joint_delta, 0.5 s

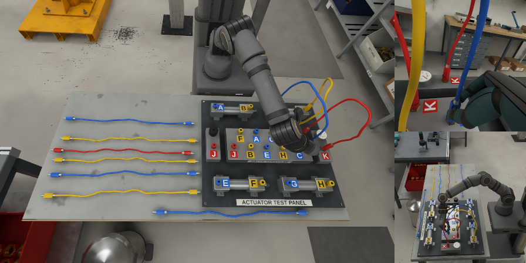R joints 3 41 26 71 32 61 -42, 512 266 905, -43 29 -86, 57 82 0, 2, tips 14 29 104, 14 49 106, 6 38 53. Torso joints 429. Base. Camera 754 -136 1482, -44 5 -89, 0 100 5

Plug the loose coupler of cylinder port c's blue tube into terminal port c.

R501505500509500491493498t504527487i504473486m500500500 B500500500
